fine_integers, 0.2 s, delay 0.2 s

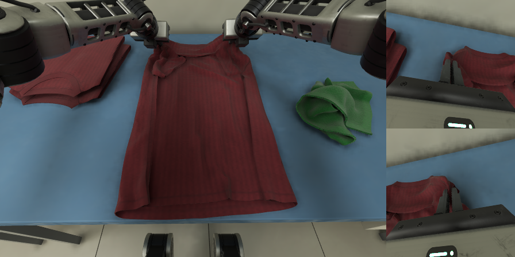R 750 -143 859, 74 5 -67, 7 -100 1, 8. L 755 127 852, 74 -6 -67, -8 -100 0, 4. Base. Head 0 52. Camera 115 0 1156, 62 0 -79, 0 -100 0
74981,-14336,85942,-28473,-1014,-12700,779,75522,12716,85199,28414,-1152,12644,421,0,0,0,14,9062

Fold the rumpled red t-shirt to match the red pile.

74932,-11212,85413,-28197,-1709,-12574,483,75416,10498,84638,28184,-1896,12541,0,1,0,0,13,9062
